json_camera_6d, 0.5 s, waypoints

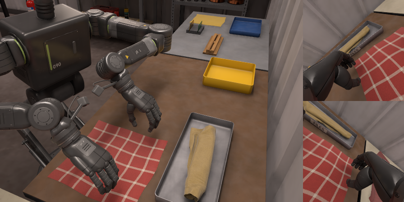R -132 203 641, 5 82 57, 91 20 -37, 44, tips 15 17 124, 21 76 126, 4 76 126, -13 77 122, -27 79 109. L -30 82 804, 5 83 56, -90 -20 38, 44, tips 15 -18 124, 21 -76 125, 4 -76 125, -13 -77 121, -27 -79 109. Base. Camera 607, 0 -81 -59
{"right": {"position": [-0.132, 0.203, 0.641], "rotation": [0.423, -0.530, 0.735, 0.905, 0.204, -0.373], "gripper": 0.044, "thumb": [0.015, 0.017, 0.124], "index": [0.021, 0.076, 0.126], "middle": [0.004, 0.076, 0.126], "ring": [-0.013, 0.077, 0.122], "little": [-0.027, 0.079, 0.109]}, "left": {"position": [-0.030, 0.082, 0.804], "rotation": [-0.426, 0.527, -0.736, -0.903, -0.199, 0.380], "gripper": 0.044, "thumb": [0.015, -0.018, 0.124], "index": [0.021, -0.076, 0.125], "middle": [0.004, -0.076, 0.125], "ring": [-0.013, -0.077, 0.121], "little": [-0.027, -0.079, 0.109]}, "base": [0.000, 0.000, 0.000]}

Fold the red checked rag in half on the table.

{"right": {"position": [-0.162, 0.211, 0.656], "rotation": [0.391, -0.545, 0.742, 0.921, 0.227, -0.318], "gripper": 0.043, "thumb": [0.015, 0.018, 0.125], "index": [0.021, 0.076, 0.126], "middle": [0.004, 0.075, 0.125], "ring": [-0.013, 0.077, 0.122], "little": [-0.027, 0.079, 0.109]}, "left": {"position": [-0.074, 0.089, 0.824], "rotation": [-0.391, 0.542, -0.744, -0.920, -0.228, 0.318], "gripper": 0.044, "thumb": [0.014, -0.017, 0.125], "index": [0.021, -0.076, 0.126], "middle": [0.004, -0.076, 0.125], "ring": [-0.013, -0.077, 0.121], "little": [-0.027, -0.079, 0.109]}, "base": [0.000, 0.000, 0.000]}
